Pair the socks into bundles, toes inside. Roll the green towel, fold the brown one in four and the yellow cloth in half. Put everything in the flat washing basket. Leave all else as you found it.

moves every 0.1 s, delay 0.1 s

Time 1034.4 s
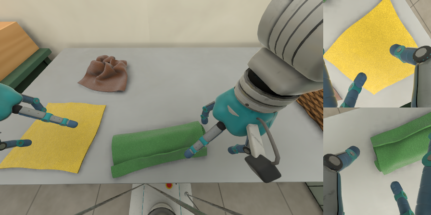C555 R531562277500600500447500585093t500447628i581500620m500553628r416500618e603502284 L426561280499600500505500400050t500532623i596500608m500468623r404500608e361487255 E500554

Rt500481495i491500503
Rt500490497i498500500
hold
hold
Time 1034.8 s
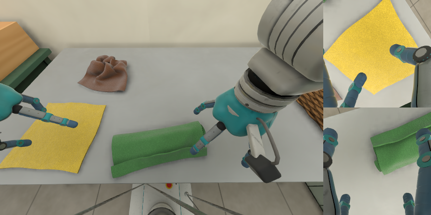C555 R531562277500600500447500585126t500427623i572500624m500572623r427500623e603502284 L426561280499600500505500400050t500532623i596500608m500468623r404500608e361487255 E500554

hold
R500501499t500501500 L500501500
R500507499e501516494 L501508499e500516495
R500516499e501530490 L501517499e500530491
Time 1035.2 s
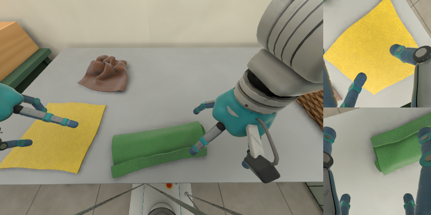C555 R531562277499600500447500585126t500427623i573500623m500572623r427500623e603504282 L426562280499600500505500400050t500532623i596500608m500468623r404500608e361488254 E500554

R501523499e501536489 L500523499e500536490
R500524500e500536490 L499524500e501536490
R500523500e500535490 L500522499e501535491
R500518499e500532492 L500517499e501531492
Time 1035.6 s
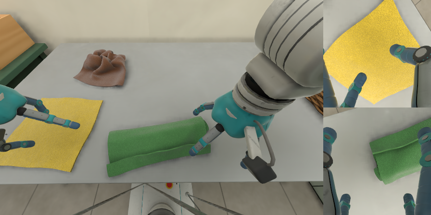C555 R531563277499600500447500585126t500428623i573500623m500572623r427500623e604507279 L426563280499600500505500400050t500532623i596500608m500468623r404500608e362492251 E500554

R501510499e499526494 L500510499e500524494
Re499514495 Le500513495
hold
hold
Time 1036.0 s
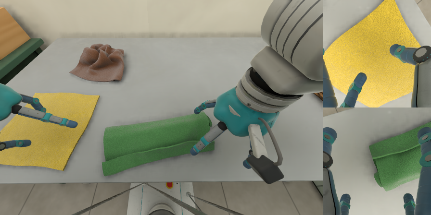C555 R531561277499600500447500585126t500428623i573500623m500572623r427500623e604512276 L426561280499600500505500400050t500532623i596500608m500468623r404500608e362496248 E500554

hold
hold
R495497501500492500500r501500500
R490494502500485500500t500501500i499500500
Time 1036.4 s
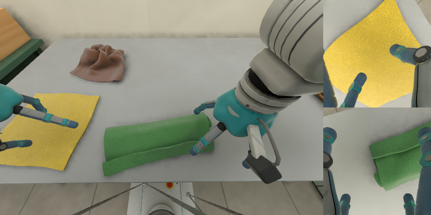C555 R531562277500600500446500584126t500428623i573500623m500572623r427500623e604512276 L426562279499600500505500400050t500532623i596500608m500468623r404500608e362496248 E500554

R488494503500483500500
R489495503500484500500m500499500r501500500
R490496502500483499500
R489496502500483500500t500501500r501500500
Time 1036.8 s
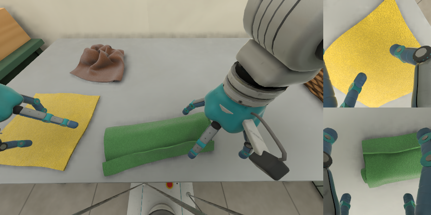C555 R526560278500600500427500568126t500429623i572500624m500572623r429500623e599510281 L426562279499600500505500400050t500532623i596500608m500468623r404500608e362497248 E500554

R489496503500483500500i499500500
R489496503500483500500
R489497503500484500500m500499500
R490498502500484500500t500501500r501500500
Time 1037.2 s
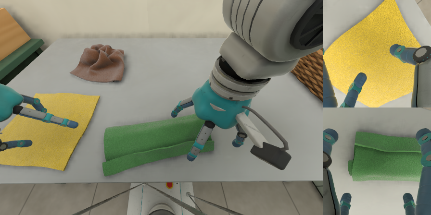C555 R521559280500600500412500547126t500430623i571500624m500571623r429500623e594507285 L426562279499600500505500400050t500532623i596500608m500468623r404500608e362497248 E500554

R490498502500483500500
R490498503500483500500
R490498503500483500500i499500500
R490498502500483500500
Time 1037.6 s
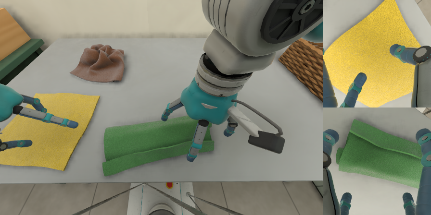C555 R516558281500600500402500520126t500431623i570500624m500570623r431500623e588504289 L426562280499600500505500400050t500532623i596500608m500468623r404500608e362496248 E500554

R490498502500484500500m500499500
R490499503500484500500m500499500
R490499503500483500500t500505502i495500502m500494502r507500502
R491499503500483500500t500501500i499500499m500499500r501500500
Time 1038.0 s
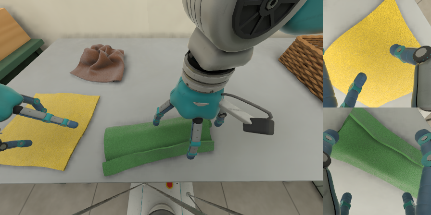C555 R513558282501600500400501498125t500431623i569500624m500569623r431500623e585502291 L426562280499600500505500400050t500532623i596500608m500468623r404500608e362496248 E500554

R491499502500484500500i500500499m500501499
R491500502501484500500t500498499m500502499
R490500503501484500500
R490501503501484500500
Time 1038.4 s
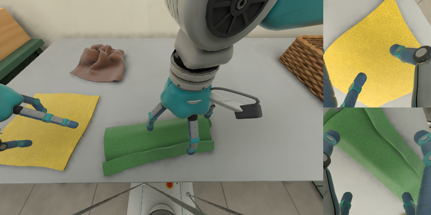C555 R508559284501600501404501470123t500431623i568500623m500568623r432500623e579499294 L426562279499600500505500400050t500532623i596500608m500468623r404500608e362496248 E500554

R491503502501484500500
R492504502501484500500
R492504503501485500500
R492505503501485500500
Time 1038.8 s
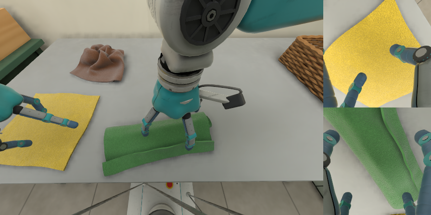C555 R504561285500600502414502449124t500431623i569500623m500568623r432500623e575497295 L426562279499600500505500400050t500532623i596500608m500468623r404500608e362496248 E500554

R491505502501484500500
R491506502501484500500
R492507503501484499500
R492507503501484500500
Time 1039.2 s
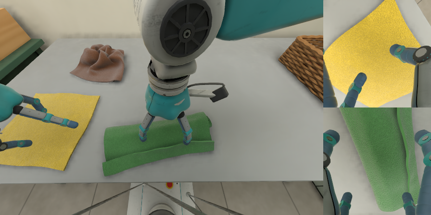C555 R501563286500600504427502432124t500431623i569500623m500568623r432500623e572496296 L426562279499600500505500400050t500532623i596500608m500468623r404500608e362496248 E500554

R492507503501484500500
R492507502501485500500
R495504501501491500500
hold
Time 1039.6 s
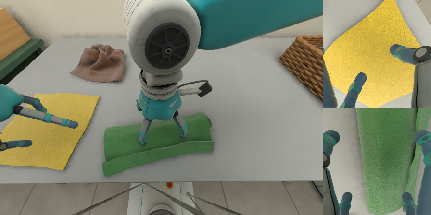C555 R497567288499600505444504417124t500431623i569500623m500568623r432500623e568496296 L426562279499600500505500400050t500532623i596500608m500468623r404500608e362497248 E500554

hold
hold
R500504500498500499500
R500510501495500499500
R500513500494500499500
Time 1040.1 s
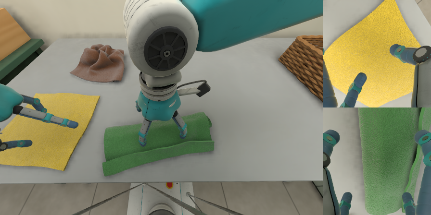C555 R497568288500600504445503417124t500431623i569500623m500568623r432500623e567496296 L426562280499600500505500400050t500532623i596500608m500468623r404500608e362496248 E500554

R500512500494500499500
R500510500494500499500
R500509501495500499500
R500508500
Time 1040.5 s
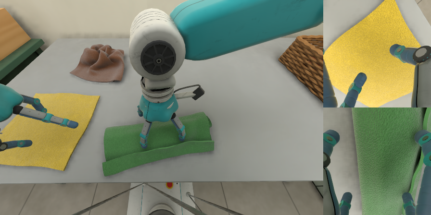C555 R497574288502600494445496417124t500431623i569500623m500568623r432500623e566500294 L426562279499600500505500400050t500532623i596500608m500468623r404500608e362496248 E500554

R500508499
R500507499
R501506500
R501505500
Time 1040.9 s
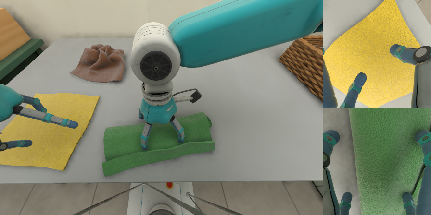C555 R497578288502600492445495417124t500431623i569500623m500568623r432500623e565501293 L426562280499600500505500400050t500532623i596500608m500468623r404500608e362496248 E500554

R500505499t500503500i497500500m500498500r502500500
R500504499500500500500t500505501i493500502m500494502r506500502
Rt500504500i496500501m500497500r502500500
Rt500503501i492500502m500494502r505500501
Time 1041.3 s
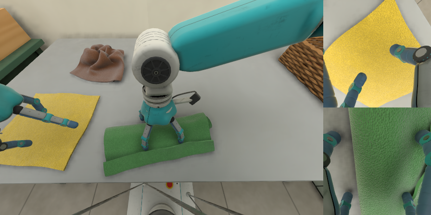C555 R497579288502600492445494417120t500434623i569500623m500567623r434500624e565502293 L426562280499600500505500400050t500532623i596500608m500468623r404500608e362497248 E500554

Rt500510502i481500503m500483503r515500502
Rt500502500i494500501m500495500r502500499
R501501500500501500500t500500499i495500500r500500498
Rt500498498i497500499m500498499r498500498
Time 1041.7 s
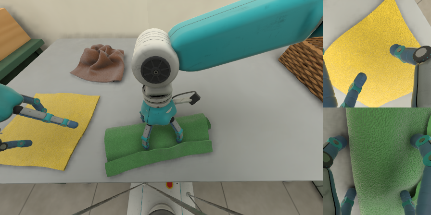C555 R497579288502600491445494417107t500441625i562500624m500562624r444500625e565502293 L426562280499600500505500400050t500532623i596500608m500468623r404500608e362497248 E500554

Rt500501499i496500500m500495500r502500499
R500501500501500500500t500503499i494500500m500494500r504500499
Rt500504500i493500501m500493501r504500500
Rt500504500m500493501r504500500
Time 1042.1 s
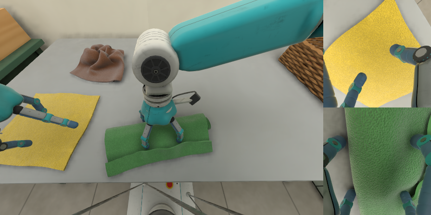C555 R497579288502599490445493417107t500441623i561500622m500561622r444500623e565502293 L426562280499600500505500400050t500532623i596500608m500468623r404500608e362497248 E500554

Rt500504500i493500501m500493501r505500500
Rt500502500
R501501501t500505500i489500501m500490501r505500500
R501501501500500500500t500503501i488500501m500489501r510500500
Rt500515500i472500499m500472499r526500497
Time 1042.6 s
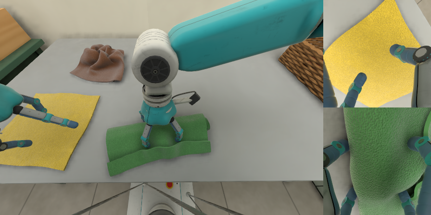C555 R497579288502599490445492417094t500448623i556500623m500555623r451500623e565502293 L426562280499600500505500400050t500532623i596500608m500468623r404500608e362497248 E500554

Rt500526497i458500493m500459493r539500490
Rt500528494i458500489m500459489r537500487
Rt500523492i466500487m500467487r527500487
R501502500t500520493i473500489m500475489r522500491
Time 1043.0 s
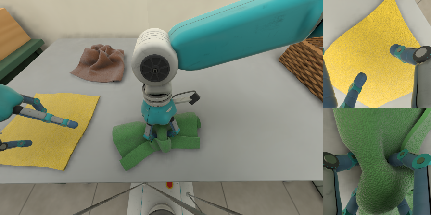C555 R497579288502599489445492417041t500471620i528500620m500526620r481500617e565502293 L426562280499600500505500400050t500532623i596500608m500468623r404500608e362497248 E500554

R501502500500500500500t500509498i483500494m500485495r511500497
Rt500496503i498500501m500500501r495500504
Rt500486504i509500503m500512503r482500505
R501502500500500499500t500488504m500510503r484500505
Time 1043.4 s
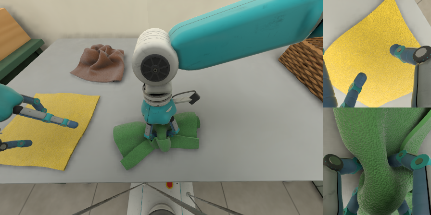C555 R497579288502599489445492417043t500472621i530500621m500528621r475500621e565502293 L426562280499600500505500400050t500532623i596500608m500468623r404500608e362497248 E500554

Rt500491502i507500502m500509503r486500503
Rt500495501i505500502m500507502r491500501
R501502499500500500500t500498500i505500502m500506502r494500501
Rt500501500i504500502m500506502
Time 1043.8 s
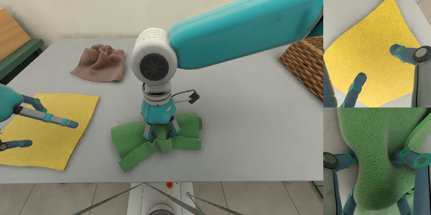C555 R497579289502599489445492417058t500463623i534500623m500534623r462500623e564502293 L426562280499600500505500400050t500532623i596500608m500468623r404500608e362497248 E500554

Rt500504499i497500500m500498500r505500499
Rt500508498i491500498m500491498r512500497
Rt500509498i488500497m500487497r515500496
Rt500506499i490500498m500490498r510500498
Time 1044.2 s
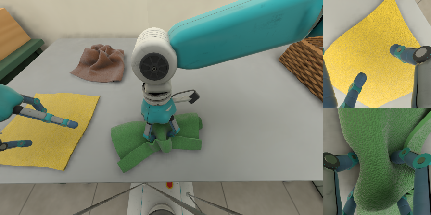C555 R497579288502599488445492417048t500470622i531500622m500531622r469500622e565502293 L426562280499600500505500400050t500532623i596500608m500468623r404500608e362497248 E500554

Rt500502500i494500500m500493500r505500500
Ri496500500m500496500r501500500
Rr501500500
Rt500499500i498500500m500498500r499500500
Rt500497501i501500501m500501501r498500501
Rt500490501i509500501m500509501r490500501
Rt500495501i504500501m500505501r496500501
R501502499501500500500t500488501i513500501m500513501r488500501
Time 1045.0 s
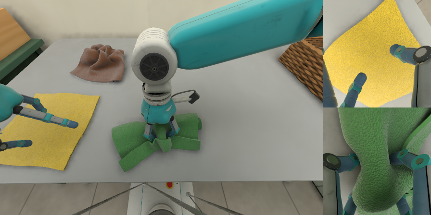C555 R497579288502599488445492417051t500467623i532500622m500531622r467500623e565502293 L426562280499600500505500400050t500532623i596500608m500468623r404500608e362497248 E500554

Rt500497500i508500501m500508501r494500500
Rt500492500i516500500m500516500r490500500
Rt500499499i511500500m500511500r498500499
R501502499501500500500t500493500i516500500m500516500r494500500
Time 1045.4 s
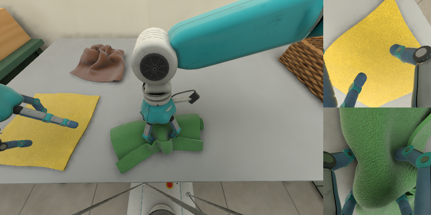C555 R497579288502599489445492417071t500458623i542500623m500542623r457500623e565502293 L426562280499600500505500400050t500532623i596500608m500468623r404500608e362497248 E500554

Rt500497500i511500500m500511500r498500500
R501501498t500493500i513500499m500513499r494500500
R501501498501501500500t500496500r496500500
Rt500494500i510500499m500510499r493500500
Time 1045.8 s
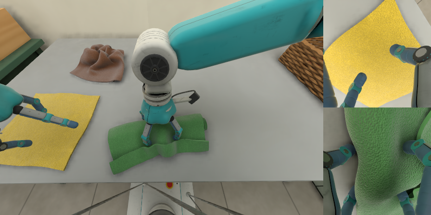C555 R497579288502599489445492417090t500452623i555500622m500555622r453500623e565502293 L426562279499600500505500400050t500532623i596500608m500468623r404500608e362497248 E500554

R501500499502500500500i506500500m500506500r496500500
Rt500495500i506500500m500506500r494500500
Rt500496500m500503500
Rt500495500i504500500m500503500r494500500
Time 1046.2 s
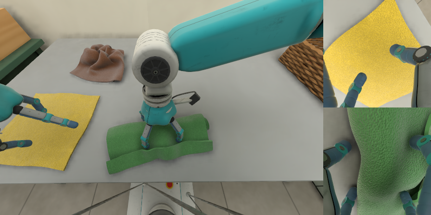C555 R497579288502600491445493417102t500447623i562500622m500562622r447500623e565502293 L426562280499600500505500400050t500532623i596500608m500468623r404500608e362496248 E500554

Rt500496500
Rt500495500i504500500m500503500r495500500
R500500500501500500500i503500501
Rt500495500i504500501m500504501r495500500
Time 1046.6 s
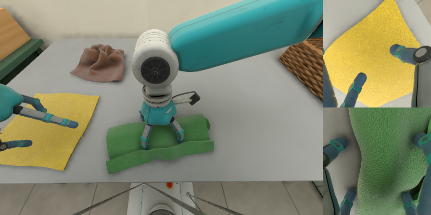C555 R497579288502600491445493417111t500441623i566500622m500565622r441500623e565502293 L426562280499600500505500400050t500532623i596500608m500468623r404500608e362496248 E500554

Rm500502501
R501499499t500495500i504500500m500504501r495500500
hold
Rt500495500i505500500m500504500r495500500
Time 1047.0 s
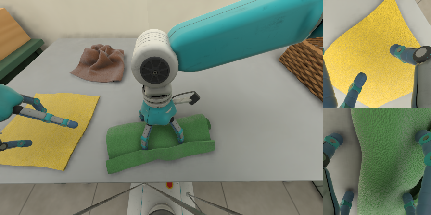C555 R497579288502600491445494417121t500435623i569500623m500570623r436500623e565502293 L426562279499600500505500400050t500532623i596500608m500468623r404500608e362496248 E500554

R500500499501500500500t500497500i503500500m500502500
Rt500495500i505500500m500504500r494500500
Rr496500500
hold
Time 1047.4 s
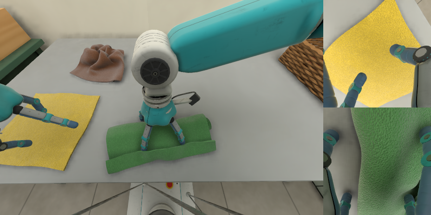C555 R497579288502600492445494417126t500429623i576500622m500575623r428500623e565502293 L426562279499600500505500400050t500532623i596500608m500468623r404500608e362496248 E500554

R501499500501500501500i498500500m500499500
R501492500i497500500m500497500
R500484500502500501500i497500500m500497500
R499479500503500500500i498500500m500498500
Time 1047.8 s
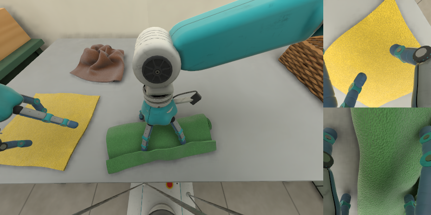C555 R497576288501600493445495417126t500428623i573500623m500573623r428500623e566501293 L426562279499600500505500400050t500532623i596500608m500468623r404500608e362497248 E500554

R499478499503500500500i498500500
R500478499503500501500
R501479499503500501500
R500479500
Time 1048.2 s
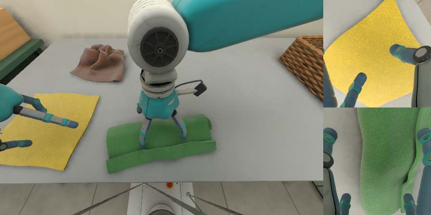C555 R497569288501600497445498417126t500428623i571500623m500572623r428500623e567497295 L426562280499600500505500400050t500532623i596500608m500468623r404500608e362496248 E500554

R499479499502500500500
R500485499502500500500
hold
hold
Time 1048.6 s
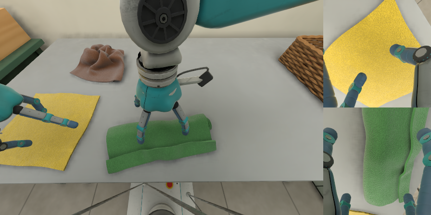C555 R497562288500600500445500417126t500428623i571500623m500572623r428500623e568493297 L426562280499600500505500400050t500532623i596500608m500468623r404500608e362496248 E500554

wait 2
Ri503500499r497500499
Ri508500497r490500495
Rt500499500i515500493r485500493
Ri518500490m500501500r482500489
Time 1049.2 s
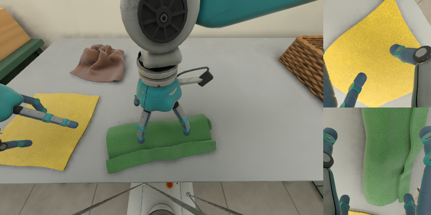C555 R497562288500600500445500417126t500428623i579500620m500572623r419500620e568493297 L426562279499600500505500400050t500532623i596500608m500468623r404500608e362496248 E500554

Ri514500491r486500490
Ri511500492r492500493
Rr494500495
Rr494500495
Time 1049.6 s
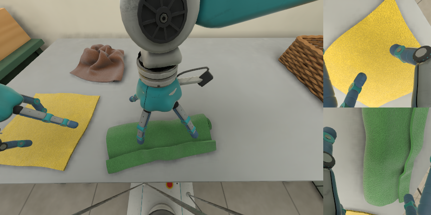C555 R497562288500600500445500417126t500427623i595500610m500573623r409500613e568493297 L426562279499600500505500400050t500532623i596500608m500468623r404500608e362496248 E500554

Rt500503500i501500499m500497500
R500500500500498500500t500503501m500494502
R500501500499496500500t500501500m500498500
R500502499498495500500t500503500m500496501
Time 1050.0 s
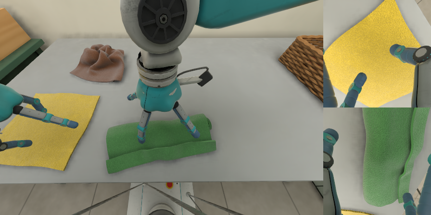C555 R497562288500600499447500415126t500430624i595500610m500569624r404500609e568493297 L426562279499600500505500400050t500532623i596500608m500468623r404500608e362496248 E500554

R501503499498495500500t500510502i499500500m500484503r502500501
R501504499498494500500t500504499i502500498m500497499r500500499
R501504499498494500500t500502499m500499499r499500499
R500504499498495500500t500500499m500502498
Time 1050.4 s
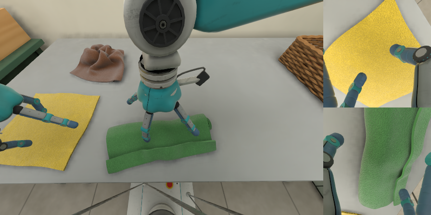C555 R498564288501600497454497411112t500436624i593500612m500561625r405500609e568494297 L426562279499600500505500400050t500532623i596500608m500468623r404500608e362496248 E500554

R500505499498495500500t500502500m500498499
R500505499498494500500t500504499
R501505500499494500500t500505499m500497499
R500505500499495500500m500496500
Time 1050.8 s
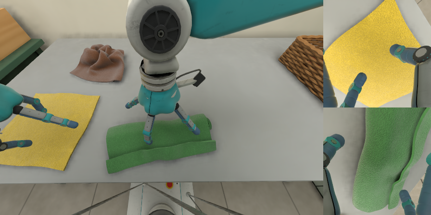C555 R498567288501600494461495408108t500439623i594500611m500560623r403500608e567495296 L426562279499600500505500400050t500532623i596500608m500468623r404500608e362497248 E500554

R500506499498495500500t500503500m500496500
R500506499498495500500t500502500m500495500
R500506500498495500500t500503500m500495500
R500507500499496500500t500503500
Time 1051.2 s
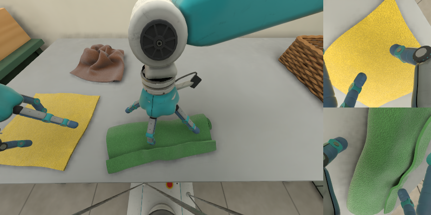C555 R498570288502600491468492406099t500443623i594500611m500555623r404500608e567496296 L426562279499600500505500400050t500532623i596500608m500468623r404500608e362497248 E500554

R500507499t500503500
R500507499t500503500
R501508499t500502501i502500498m500494500r501500501
R501509500t500500501m500499500r501500500
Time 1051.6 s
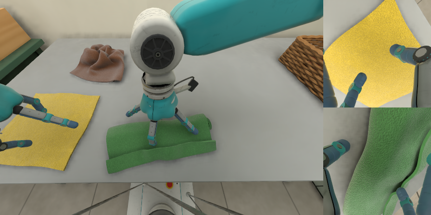C555 R498574288502600491471492405092t500447623i594500610m500552623r404500608e566498295 L426562279499600500505500400050t500532623i596500608m500468623r404500608e362496248 E500554

R500510500t500503500m500495500r501500501
R500510499t500502500i503500497m500502500r499500499
R500510499i503500497m500499500
R500507499t500501500i502500498m500496500r500500501
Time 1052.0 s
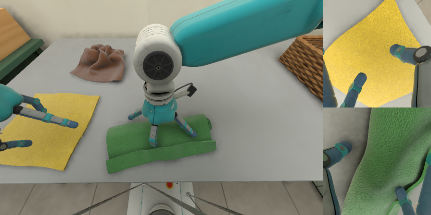C555 R498579288502600491471492405088t500449623i594500611m500550623r404500608e565501294 L426562279499600500505500400050t500532623i596500608m500468623r404500608e362496248 E500554

Rt500506500i501500499m500489500r502500502
R500500500499500499500t500504500i503500497m500497500r501500500
Rt500503500m500496500
Rt500502500
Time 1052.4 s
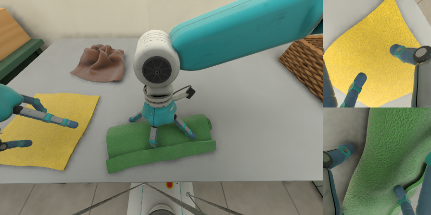C555 R498580288502599489471490405080t500453623i593500611m500546623r406500611e565501293 L426562280499600500505500400050t500532623i596500608m500468623r404500608e362497248 E500554

R501499500500500500500t500503500m500495500
Rt500504500
R501500501t500505500
R500500501500500500500t500505500m500495501
